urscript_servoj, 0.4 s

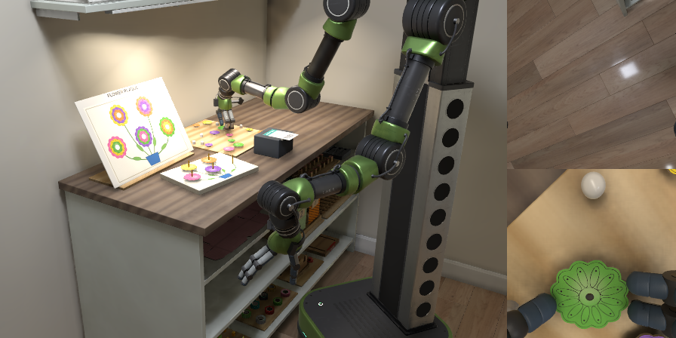R joints 58 18 81 -20 -64 -148, 349 -712 814, 0 0 -100, -6 100 0, 48, tips 0 -33 129, 12 32 131, -12 32 131. L joints 16 18 73 2 -114 -15, 566 326 765, 32 -11 -94, -95 -7 -31, 126, tips 0 75 145, 12 -74 147, -12 -74 147. Torso joints 628. Base. Camera 1011 1373 1538, -33 -86 -39, -94 35 1
servoj([1.0106, 0.3130, 1.4073, -0.3515, -1.1097, -2.5838]) # right
rq_move(158) # right
set_thumb([0.000, -0.033, 0.129]) # right
set_index([0.012, 0.032, 0.131]) # right
set_middle([-0.012, 0.032, 0.131]) # right
servoj([0.2754, 0.3216, 1.2778, 0.0315, -1.9928, -0.2580]) # left
rq_move(0) # left
set_thumb([0.000, 0.075, 0.145]) # left
set_index([0.012, -0.074, 0.147]) # left
set_middle([-0.012, -0.074, 0.147]) # left
set_torso([0.628])
set_base([0.000, 0.000, 0.0000])

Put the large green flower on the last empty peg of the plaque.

servoj([1.0106, 0.3122, 1.4072, -0.3516, -1.1084, -2.5834]) # right
rq_move(176) # right
set_thumb([0.000, -0.028, 0.129]) # right
set_index([0.012, 0.027, 0.131]) # right
set_middle([-0.012, 0.027, 0.131]) # right
set_base([0.000, 0.000, -0.0001])
